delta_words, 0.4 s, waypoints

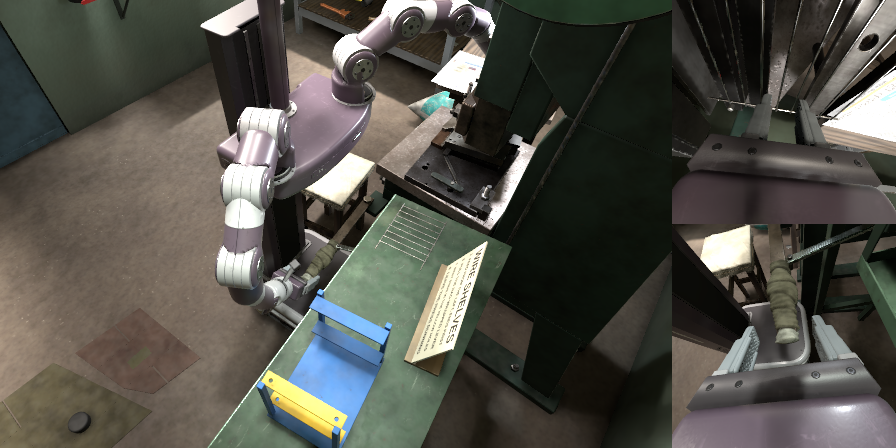R -90 1133 690, 43 58 70, 85 1 -53, 75. L 620 918 1197, 39 91 -16, 38 0 93, 35. Base. Camera 1786, 1 79 62, 100 -1 0

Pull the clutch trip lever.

R right 3 down 5 away 6 L up 9 tipaway 0 B500500500
